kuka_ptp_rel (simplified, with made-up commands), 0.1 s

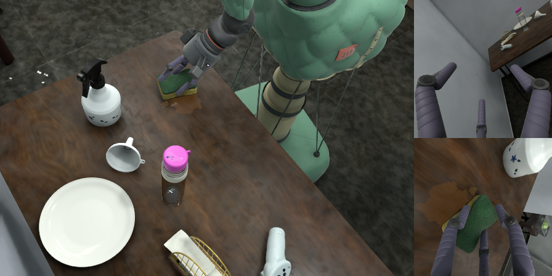R joints 77 -12 67 116 21 -50 90, 65 -517 32, -8 -63 -77, -11 -77 63, 55. L joints 21 30 27 88 72 74 19, 559 107 259, 24 -97 -7, -95 -23 -21, 102. Torso joints 277. Camera 671 -802 890, -42 30 -86, 43 90 10

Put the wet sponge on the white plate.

R: PTP_REL {A1 -2.98, A2 0.93, A3 -0.56, A4 -0.83, A5 3.51, A6 -0.04, A7 -0.98}
R: GRIP(53.8)
